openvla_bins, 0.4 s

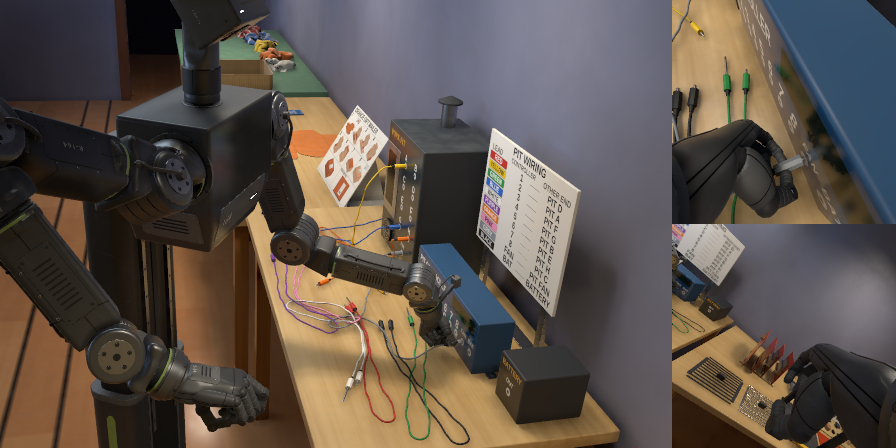R -125 263 963, 29 85 44, 95 -32 0, 13, tips 14 22 91, 14 58 91, 6 37 62, -9 34 56, -18 33 50. L 275 288 1699, 57 82 -5, 20 -20 -96, 1, tips 13 -29 90, 15 -48 91, 5 -38 52, -8 -36 47, -18 -35 43. Base. Camera 994, 5 -91 -42

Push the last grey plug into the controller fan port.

128 128 128 128 128 128 42 128 128 128 128 128 128 128 128 128 128 128 128 128 128 128 129 128 128 112 128 124 0 128 128 128 128 128 128 128 128 128 128 128 128 128 128 128 128 128 128
